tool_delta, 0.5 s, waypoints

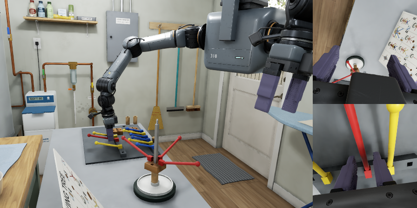R -231 493 1187, 8 100 3, -33 0 95, 32. L 262 117 486, -15 99 -1, -84 -14 -53, 94. Base. Camera 550, 1 24 97, 100 -4 0

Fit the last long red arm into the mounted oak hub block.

R500500504500500500468 L500500500500500501500 B500500500
